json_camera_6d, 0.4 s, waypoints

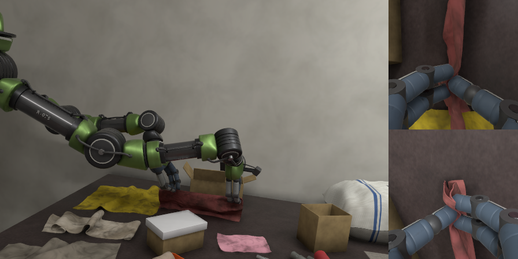R 136 227 1061, 7 93 35, -34 35 -87, 0, tips 0 -5 142, 12 6 144, -12 6 144. L -71 201 1102, 42 86 29, -29 43 -86, 0, tips 0 4 142, 12 -8 145, -12 -8 145. Camera 444, 8 -99 -14
{"right": {"position": [0.136, 0.227, 1.061], "rotation": [0.936, 0.057, -0.347, -0.345, 0.350, -0.871], "gripper": 0.000, "thumb": [0.000, -0.005, 0.142], "index": [0.012, 0.006, 0.144], "middle": [-0.012, 0.006, 0.144]}, "left": {"position": [-0.071, 0.201, 1.102], "rotation": [0.862, -0.273, -0.427, -0.287, 0.431, -0.855], "gripper": 0.000, "thumb": [0.000, 0.004, 0.142], "index": [0.012, -0.008, 0.145], "middle": [-0.012, -0.008, 0.145]}}

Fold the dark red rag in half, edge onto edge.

{"right": {"position": [0.127, 0.257, 1.029], "rotation": [0.935, 0.069, -0.349, -0.347, 0.398, -0.849], "gripper": 0.000, "thumb": [0.000, 0.010, 0.134], "index": [0.012, -0.006, 0.138], "middle": [-0.012, -0.006, 0.139]}, "left": {"position": [-0.081, 0.231, 1.070], "rotation": [0.855, -0.271, -0.442, -0.284, 0.470, -0.836], "gripper": 0.000, "thumb": [0.000, 0.001, 0.141], "index": [0.012, -0.005, 0.144], "middle": [-0.012, -0.003, 0.144]}}
